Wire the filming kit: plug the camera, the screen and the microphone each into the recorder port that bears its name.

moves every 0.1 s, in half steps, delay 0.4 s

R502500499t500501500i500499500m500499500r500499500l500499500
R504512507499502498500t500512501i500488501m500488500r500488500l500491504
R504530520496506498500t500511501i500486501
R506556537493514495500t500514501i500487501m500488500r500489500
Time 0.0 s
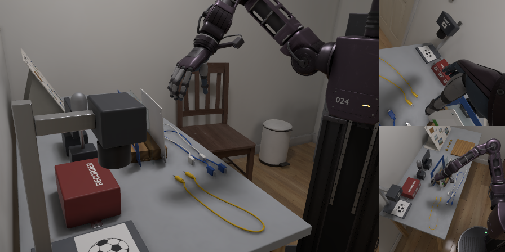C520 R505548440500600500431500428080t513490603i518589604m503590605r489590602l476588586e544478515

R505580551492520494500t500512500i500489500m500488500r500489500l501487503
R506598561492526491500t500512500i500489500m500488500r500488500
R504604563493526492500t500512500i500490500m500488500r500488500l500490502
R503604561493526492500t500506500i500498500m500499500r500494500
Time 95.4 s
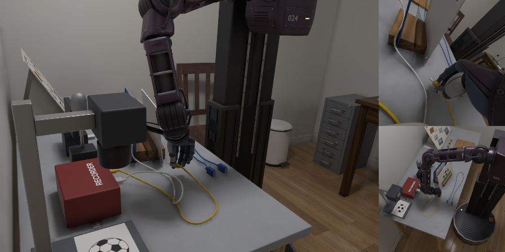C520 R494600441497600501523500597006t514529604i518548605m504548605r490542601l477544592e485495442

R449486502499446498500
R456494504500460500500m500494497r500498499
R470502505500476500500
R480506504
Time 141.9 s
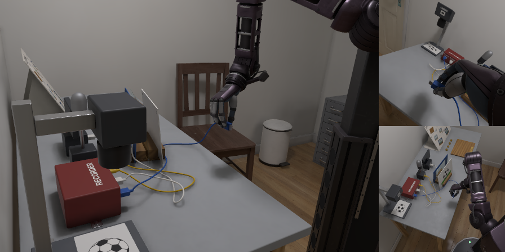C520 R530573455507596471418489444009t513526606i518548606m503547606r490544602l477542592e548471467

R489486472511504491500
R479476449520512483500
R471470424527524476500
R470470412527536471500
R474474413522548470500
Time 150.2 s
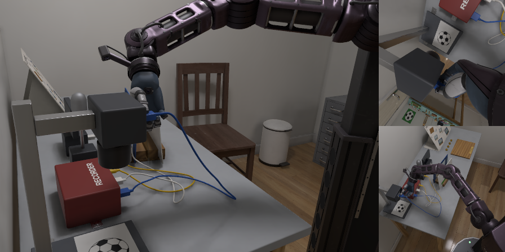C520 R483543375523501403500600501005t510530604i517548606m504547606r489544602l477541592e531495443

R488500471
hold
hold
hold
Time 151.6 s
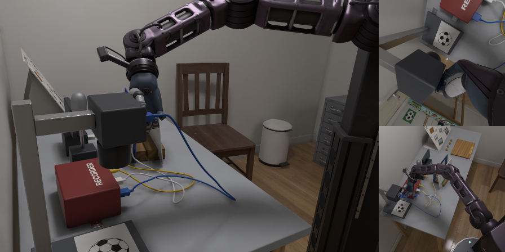C520 R482544375523501403500600501005t510529604i518547606m504547606r489545603l477541592e531494443

R504492499t503513495i500497498m500501498r500507500l498511501
R505492503t502494500i500510500m500508499r499510500l498517501
R509492516t501491501i500509499m500508499r500508500l499516500
R515494529t501489501i499507498m500506499r500507500l501508499
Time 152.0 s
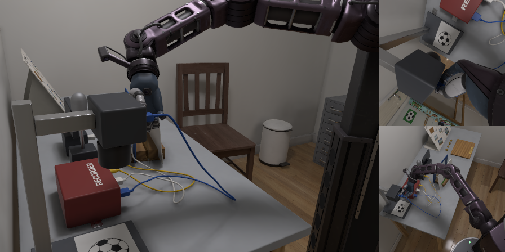C520 R482543375522501402500600501005t511530604i518547607m504548606r489545603l478541592e531493444

R521492542t500494500i499503498l501504499
R525490544i499500500m500501500l501501499
R519492531t500501500m500499500
hold
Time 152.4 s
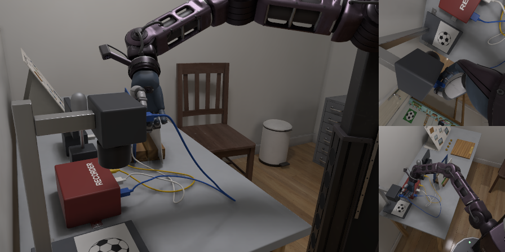C520 R483542376522501402500600501018t513525605i518556606m504555605r489554602l476557593e531492445

hold
hold
hold
hold
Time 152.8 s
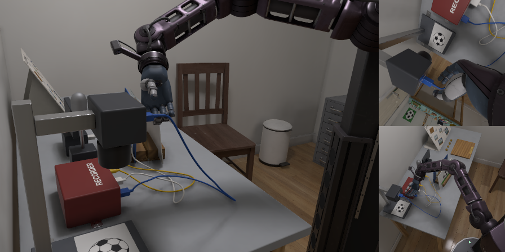C520 R486541384522500402500600500023t513522604i517557606m504557605r489557602l477559591e534487451

R512492516t500494500i500505500m500506500r500505500l500505500
R520484535498498501500t500482500i500517500m500517500r500515500l500516500
R539472556497498503500t500481500i500518500m500518500r500515500l499518499
R558462566494496502500r500513500
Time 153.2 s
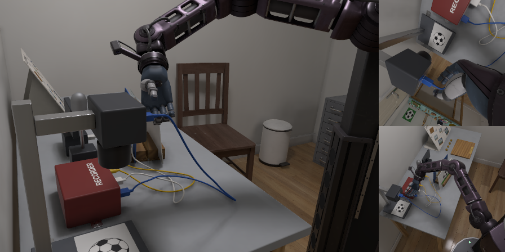C520 R486541384522501402500600501022t513522605i517557606m504556605r489557602l477559591e534487451

R573456569m500506500r500507499l500505499
R578454565
R578454559
R577454555503502500500r500501500e566440545
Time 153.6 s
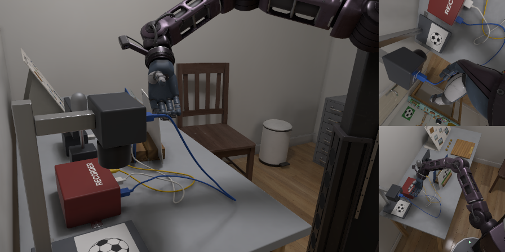C520 R491538391523500403499600499053t513507605i517572606m503572605r489571603l477575591e537483456

R566460545504502499500
R552470532506502498500
R533480519
R518488511
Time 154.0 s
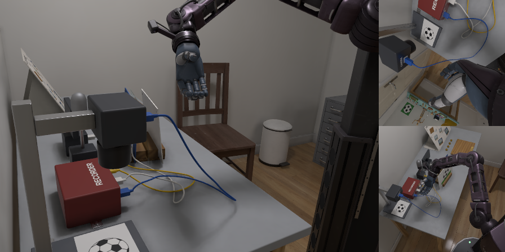C520 R505529404523498403498600498060t513503605i517575606m503576605r489576602l477577591e548472469

R508494503
hold
R503500497
hold
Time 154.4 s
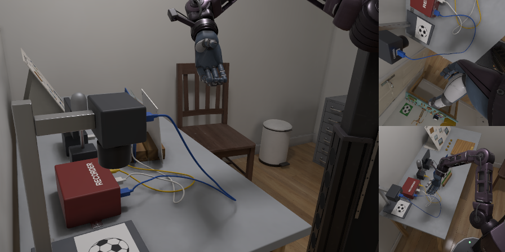C520 R514524410522501402499600501060t513502605i517575606m503576605r489576602l477577591e559463474

hold
hold
hold
hold
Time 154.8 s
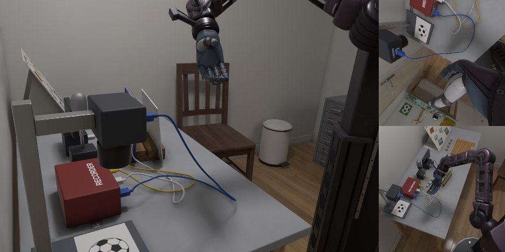C520 R514524411522501402499600501060t513502605i517575606m503576605r489576602l477577591e560463474

hold
hold
hold
hold
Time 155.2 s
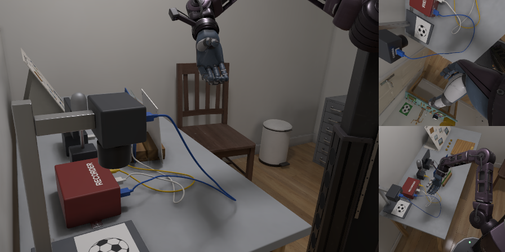C520 R514524411522501402499600501060t513502605i517575606m503576605r489576602l477577591e560463474

done
